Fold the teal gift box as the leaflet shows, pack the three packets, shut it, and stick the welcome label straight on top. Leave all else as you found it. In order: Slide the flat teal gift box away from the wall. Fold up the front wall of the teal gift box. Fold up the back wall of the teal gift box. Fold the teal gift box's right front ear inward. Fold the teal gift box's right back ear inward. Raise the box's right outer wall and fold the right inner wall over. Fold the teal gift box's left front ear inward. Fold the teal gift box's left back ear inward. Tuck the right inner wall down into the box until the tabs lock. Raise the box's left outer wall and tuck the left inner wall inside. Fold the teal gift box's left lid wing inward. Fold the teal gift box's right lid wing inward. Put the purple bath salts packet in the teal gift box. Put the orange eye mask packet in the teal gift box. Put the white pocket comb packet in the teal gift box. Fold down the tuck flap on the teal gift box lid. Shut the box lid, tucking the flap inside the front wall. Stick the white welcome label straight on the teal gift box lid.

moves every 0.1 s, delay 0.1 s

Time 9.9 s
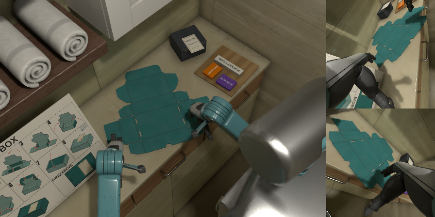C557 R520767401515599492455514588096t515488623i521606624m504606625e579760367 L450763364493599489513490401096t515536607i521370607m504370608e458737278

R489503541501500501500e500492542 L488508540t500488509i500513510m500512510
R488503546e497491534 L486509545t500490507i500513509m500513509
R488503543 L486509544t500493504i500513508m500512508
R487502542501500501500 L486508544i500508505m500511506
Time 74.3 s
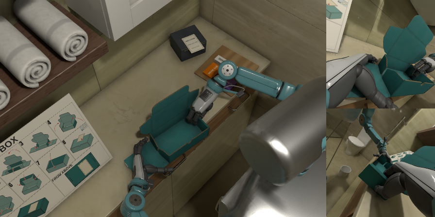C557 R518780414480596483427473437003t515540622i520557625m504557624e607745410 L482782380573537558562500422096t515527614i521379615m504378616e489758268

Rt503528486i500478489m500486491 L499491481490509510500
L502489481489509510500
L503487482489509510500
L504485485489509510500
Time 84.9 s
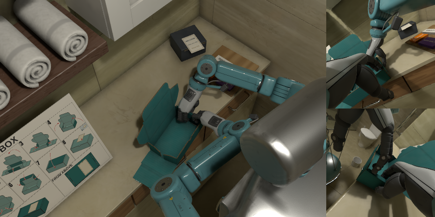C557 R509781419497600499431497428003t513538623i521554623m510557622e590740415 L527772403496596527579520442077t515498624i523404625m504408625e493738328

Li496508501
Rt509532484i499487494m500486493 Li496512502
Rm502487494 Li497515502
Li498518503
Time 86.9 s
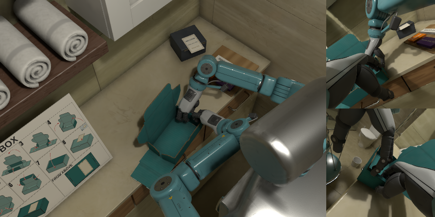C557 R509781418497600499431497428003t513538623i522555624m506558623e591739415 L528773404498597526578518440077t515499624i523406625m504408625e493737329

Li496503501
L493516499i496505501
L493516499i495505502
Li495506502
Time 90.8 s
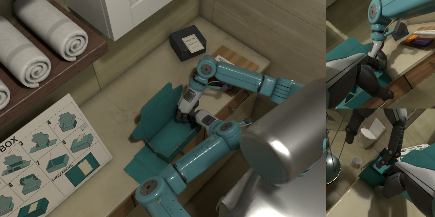C557 R509782418497600498431497428003t515539622i521557624m504558624e591740415 L524768401502597523568515429075t515499624i521409626m505408625e483735326

L496509498
L496510499
L497509500
L497510500
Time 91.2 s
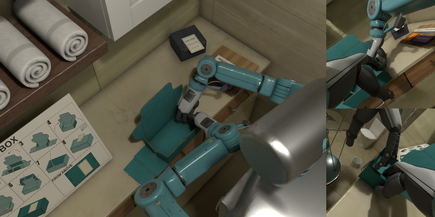C557 R509782418497600498431497428003t515539622i521557624m504558624e591740415 L523771400502597523568515429076t515499624i521408626m505408625e483736325

L497511499
L497516498
L496519498
L495521498496500499500
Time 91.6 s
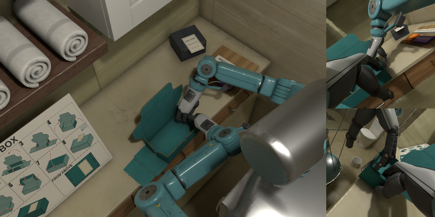C557 R509782418497600498431497428003t515539622i521557624m504558624e591740415 L523772399501596526568518429077t515499624i522406625m505408625e482737323

L494522499
Li498503501
L495519500i497506501
L495519501i496508502
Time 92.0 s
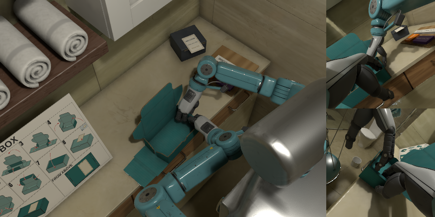C557 R509782418497600499430497428003t514540622i521557624m504559624e591740415 L523773399500596529567521429079t515499624i523402624m505408625e482738322

Li496509502
Li496510502
Li496511502
Li496512502
R500510500 Li496513502
R500512500 L495521499i496513501
R500514500 L496522498i497514501
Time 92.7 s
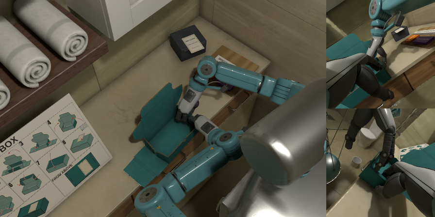C557 R509782418497600499430497428003t514540622i521557624m504559624e590740415 L523773399500596530567522429078t515499624i522403625m505408625e482738322

R500516500 L496523497i497515501
R500517500 L496523498i497517501
Li496519501
L495522499i496521502
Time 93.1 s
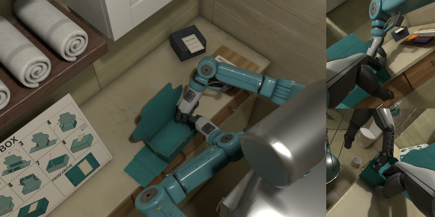C557 R509782418496600499430496428003t514540622i521557624m504558624e590740415 L523774399499595530567523429079t515499624i522401624m505408625e482738321

Li496523502
Li496524502
Li497525501
L495522498i497526501
R500514500t504524489i499484493m500492497 Li497527501
R500508500t501508497i499494498m500497499 Li496528501
R500500500t500499500i500501500m500501500 L497522498i496529501
R500497500t500499500 L497521497i497530500
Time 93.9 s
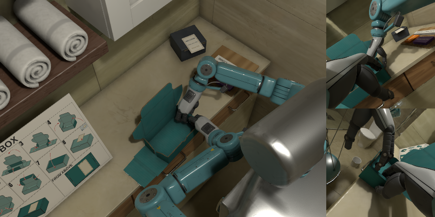C557 R509782418497600498431497428005t514538622i521557624m504558624e590740415 L523774399499595531567523430079t515499624i522403625m505408625e482738321

R500494501t500499500i500502500m500502500 Li497530500
R499485501t501499500i500502500m500502500 L498522496i497530500
R499475501499499501500t501494500i500506500m500506500 Li497531500
R500469502495499504500t501485501i500513501m500512501 Li497531499
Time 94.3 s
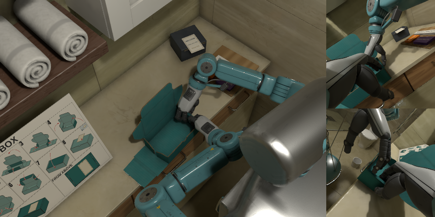C557 R509777418498600498431497428010t514536623i521560624m504561624e590739416 L523773399499595531567523430078t515499624i521404625m505408625e482738322

R502469505492501507500t501483501i500513501m500512501 Li497532499
R507481510489505504500t500488501 Li497532499
R512494514487509499500t500495501 Li497533499
R514500516485512496500 Li497533498
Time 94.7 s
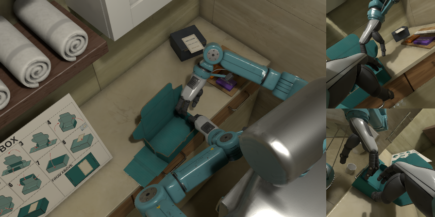C557 R511767419491599486428484432039t515520624i522573625m504573625e593737418 L523773400499595531567523430078t515499624i521405625m505408625e482738322

R514501516486512495500 Li497534498
R514502515486512495500 Li497534498
R513501515486512495500 Li497534498
R511502515486512495500 Li497535498
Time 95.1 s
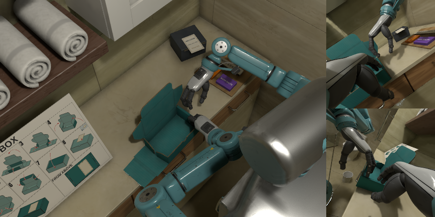C557 R518766426494594465415477452039t515519624i522574625m504574625e598737419 L523773400499595531567523430077t515499624i521405625m505408625e482738322

R509504515487512496500
R504508514487512496500
R498511513486512495500 Li497535497
R492513512486512495500
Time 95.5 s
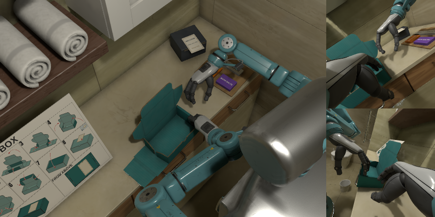C557 R520768430493587450408475470039t515519624i522574625m504574625e599737419 L523773400499595531567523430077t515499624i521406625m505408625e482738322

R490513510487512496500
R490513509487512496500
R491513509487512495500
R490513509487512495500
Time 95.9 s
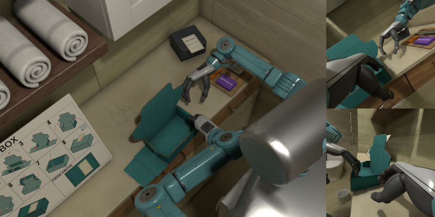C557 R517773433488576436403478492039t515519624i522574625m504574625e594738418 L523773400499595531567523430077t515499624i521406625m505408625e482738322

R490513508487512496500 Li498535497
R490513508487513496500
R489512508487512496500
R484508504492507497500
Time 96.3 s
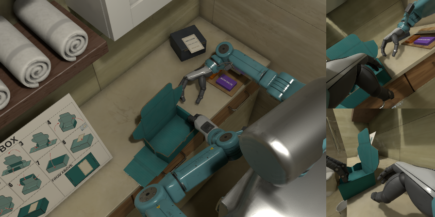C557 R512777436479561424402486516039t515519624i522574625m504574625e587737417 L523773400499595531567523430077t515499624i521406625m505408625e482738322

R477504497
R476501490
R480501485
R489502484
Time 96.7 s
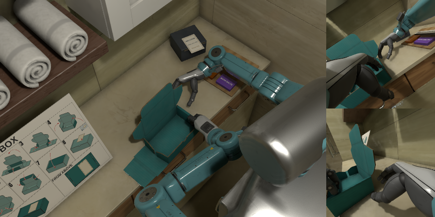C557 R504778433479560423402488518039t515519624i522574625m504574625e581736416 L522773400499595531567523430077t515499624i521406625m505408625e482738322

R496501487
R502501491
R504501494
R505501496 Li497535497
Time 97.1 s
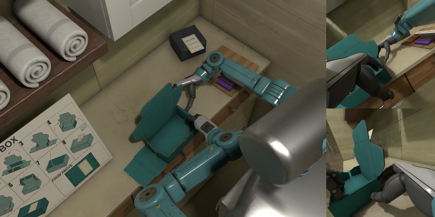C557 R503778427478560423402488518039t515519624i522574625m504574625e584741413 L522773400499595531567523430077t515499624i521406625m505408625e482738322

R504501497e509502500
R503501497
R503501498i500498500
R502501498
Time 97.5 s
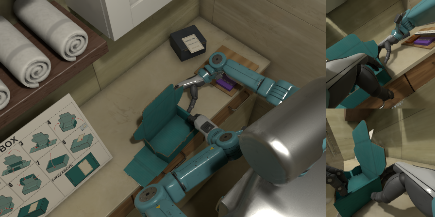C557 R504778426478560423402487518041t515519624i521577626m504574625e588742413 L523773400499595531567523430077t515499624i521407625m505408625e482738322

Ri500496499
Ri500495499
Ri500494499
Ri500493499
hold
Ri501492500
R497501503t501503500i501497500m500499500
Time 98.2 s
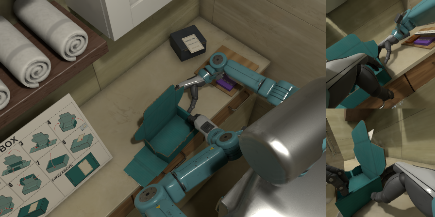C557 R504778426478560423402487518041t515519624i520577625m504574625e589742412 L523773400499595531567523430077t515499624i521407625m505408625e482738322

R491501510t501514497i500491499m500496499
R493501519t502526493i500485497m500492498 L500522494
R503501528t503529491i499483496m500489497 L500520495
R515501527t499490502i500503501m500501501
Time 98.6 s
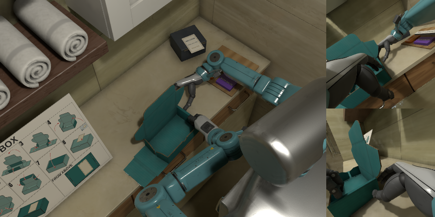C557 R502778430478560423402488518022t516532622i521568624m504570624e583739414 L523773400499595531567523430077t515499624i521406625m505408625e482738322

R523500518 L500520495
R523498507503498501500
R517494499508493502500
R511491494512489503500
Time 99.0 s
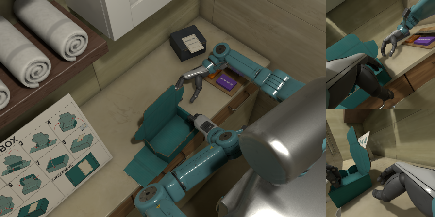C557 R510778437479561424402486517031t515525624i521570625m504570625e585735418 L522773400500595530567522430076t515499624i521407625m505408625e482738322

R509490492513487504500
R510489492513487505500
R510488492513488505500
R510489492513488504500 Li498534497
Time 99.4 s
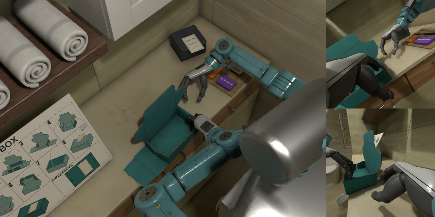C557 R515773435487573433402479496034t515522624i521571625m504571625e591737418 L522773400500595530567522430076t515499624i521407625m505408625e482738322

R509489492513488504500
R509489492513487504500
R509489491513487504500
R505490490513488504500
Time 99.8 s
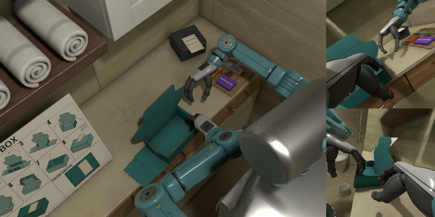C557 R520769432492585447406476475034t515522624i521571625m504571625e597737419 L522773400500595530567522430076t515499624i521407625m505408625e482738322

R499494487513488505500
R492497486513488505500
R487500487513488504500
R484502488513488504500
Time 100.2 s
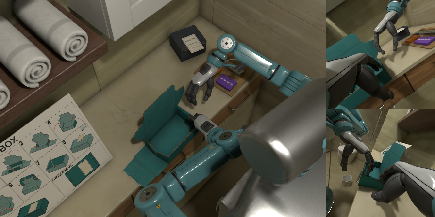C557 R520766427494593464414476454034t515522624i521571625m504571625e599737419 L522773400500595530567522430076t515499624i521407625m505408625e482738322

R484503488513487504500
R484503487513487505500
R485503487513488505500
R484509487513490501500 Li498534497
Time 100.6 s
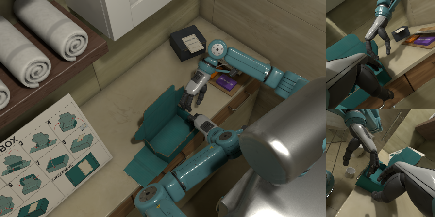C557 R514767422493598481426482435034t515522624i521571625m504571625e594737418 L522773400500595530567522430076t515499624i521407625m505408625e482738322

R482519486512492496500
R485527489508496494500
R492532495503498496500
R497526499
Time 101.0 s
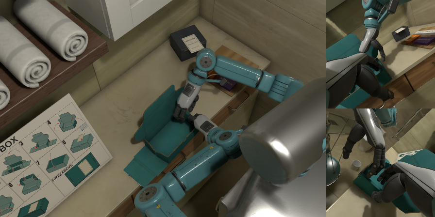C557 R508774417497600497434496425034t515522624i521571625m504571625e588738417 L522773400500595530568522430076t515499624i521408625m505408625e482738322

R499514501500500500500
hold
R500501501
hold
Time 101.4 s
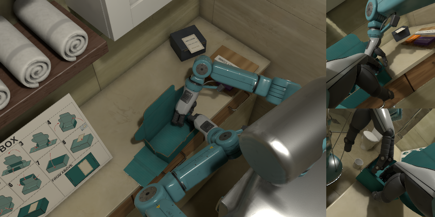C557 R507781416498600498435497424034t515522624i521571625m504571625e587739415 L522773400500595530568522430076t515499624i521408625m505408625e482738322

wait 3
R499500501
hold
R499501501
R499501501
hold
R499501501t500503500i500498500m500497500
R500503501t500505500i500495500m500495500 L500518496i498533497
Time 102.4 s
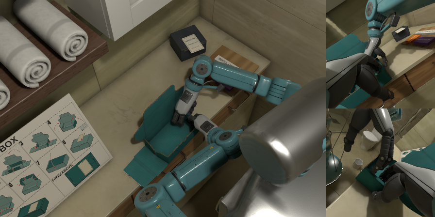C557 R507781416498600498435497424034t515522624i521571625m504571625e587739415 L522773400500595530568522430076t515499624i521408625m505408625e482738322

R500504502m500495500 L500516497
R501504502t500504500i500495500m500495500 L500513498i498533497e500498502
R501502502t500504500i500495500m500495500 L501511498
R502501503i500495500m500495500 L501509498i498530497
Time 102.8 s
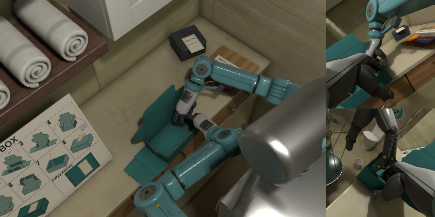C557 R507782417498600498435497424023t515527624i521565625m504565625e587739415 L522772401500596528568521430074t515499624i521412626m505408625e482737323

R502500503t500504500i500495500m500495500 L502509497i498527497
R502501503t500504500i500495500m500495500 L502510497i499522497
R502502503t500504500i500495500m500495500 L501511498i499515498
Rt500504500i500495500m500495500 L501511498i500508499
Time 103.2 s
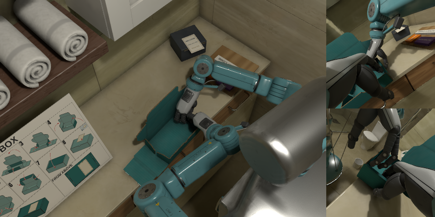C557 R508782418498600498435497424013t515531624i521559625m504559625e588739415 L522771401501596526568519429066t515499624i519427625m505408625e482736324

R501502502t500504500i500495500m500495500 Li501495502
Rt500499500i500494500m500495500 Li501489502
Rt501507498i500495498m500498499 Li501486501
R500500500t502523491i499487494m500494496 Li501485500
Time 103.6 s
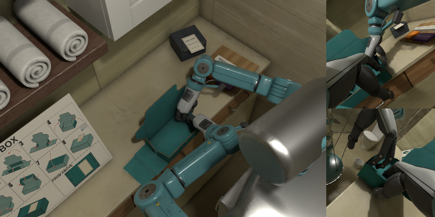C557 R508782418498600498435497424007t515532625i521554626m504554626e588739415 L522774400502597523568515428068t515499624i520424626m505408625e482737323

Rt505536483i499481489m501491494 L500501500i501487499
R500502500t505537481i498478488m501489493 L500505498i501490499
R500505500t506537481i499477488m501487493 L501510497i501493499
R500506499 L501512496
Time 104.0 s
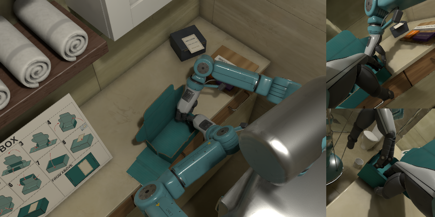C557 R508783418498600498435497424003t515536623i521553625m505554625e588739415 L522776399503597522568515428076t515499624i521408625m505408625e483737323

R500505499 L500511496i500499500
L500508498i500501500
L500504499
hold
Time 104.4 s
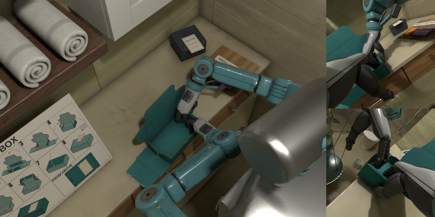C557 R508783418498600498435497424003t515536624i521553625m505554625e588740415 L523779398502597522568515428076t515499624i521407625m505408625e483739321

hold
hold
R500501500 L498489500t500498500i500503500m500501500
R499500500 L495477499t500492501i500507501m500503500e492491504
L490468492t500497500i500503500m500501500e486488502
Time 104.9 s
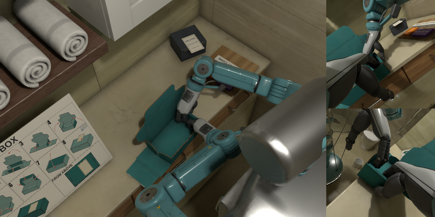C557 R508783418498600498435497424003t515536624i521553625m505554625e588740415 L523777398503597522568515428076t515499624i521408625m505408625e483738322

L485465483t500500499i500499500m500501500e480489495
L478475471500501500500t500503500e473495482
L471489463501501499500t500502500e466498468
L466498458501501499500e463500457
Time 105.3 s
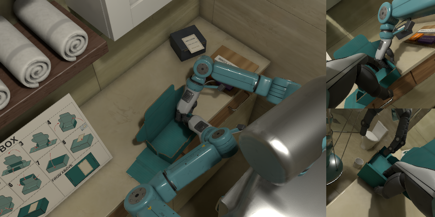C557 R508783418498600497435497424003t515536624i521553625m505554625e588739415 L517764391503597523568515428071t515496624i521410625m505409625e474734319

R500500498 L466502457501501499500e465498450
R500500497 L466504456501501498500e467495445
R500500497500499500500 L467505456502501498500e470491440
R500501497 L467507456502501499500e474486436
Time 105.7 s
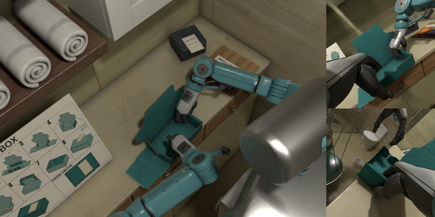C557 R508783418498600498435497424003t515536624i521553625m505554625e588740415 L503764373505597525567515427072t515497625i521410625m505409625e460733298

R500500497500499500500 L467508457502501499500e479481433
L467511459501502498500e484476431
L467516461501502498500e491473431
L468522463502502499500e498472436
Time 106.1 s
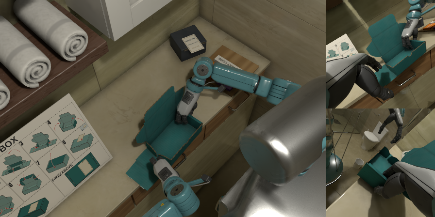C557 R508783417498600497436497423003t515536624i521554625m505554625e588740414 L489768355508596528566516426072t515497625i521409625m505409625e451726270

L472524466502502499500
L483516478
L494507492
hold
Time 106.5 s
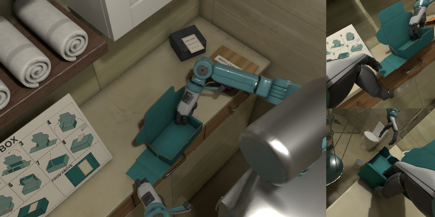C557 R508783417498600497436497424003t515536624i521554625m505554625e588740414 L478776341510595530564517425072t515497625i521409625m505409625e452716248

hold
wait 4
R500500499
hold
hold
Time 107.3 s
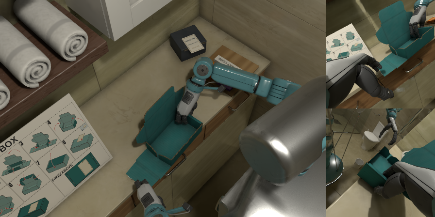C557 R508783417498600497436497423003t515536624i521554625m505554625e588740414 L478776341510595530564517425072t515497625i521409625m505409625e452716248

hold
Le502503497
Le507509492
Le512514488
L501499499e515516487
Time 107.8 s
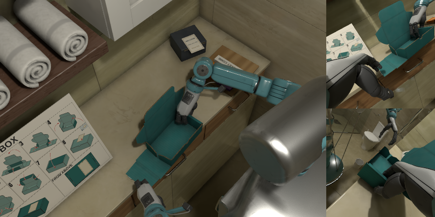C557 R508783417498600497436497423003t515536624i521554625m505554625e588740414 L478776342510595530564517425072t515497625i521409625m505409625e453718247

Le516516487
L500500500e517517488
Le518518489
Le520519489
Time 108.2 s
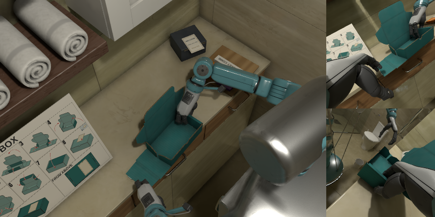C557 R508783417498600497436497423003t515536624i521554625m505554625e588740414 L479776341510595530564517425072t515497625i521409625m505409625e460724242

Le523519490
Le525520490
Le528522491
Le531524493
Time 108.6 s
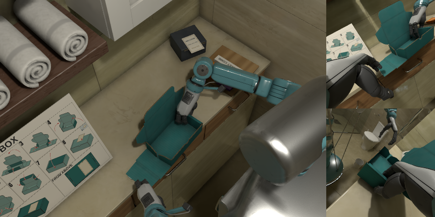C557 R508783417498600497436497423003t515536624i521554625m505554625e588740414 L479776341510595530564517425072t515497625i521409625m505409625e469732238

Le535524495
L500500500500500500500e538524497
Le541523500
Le543523504
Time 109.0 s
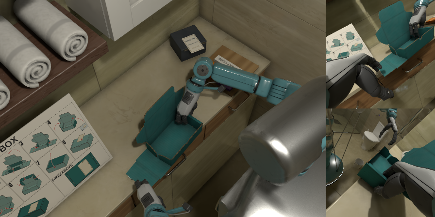C557 R508783417498600497436497423003t515536624i521554625m505554625e588740414 L479776341511595530564516425072t515497625i521409625m505409625e487745236

Le545522507
Le547521511
Rt507536481 Le548519515
Le548517519
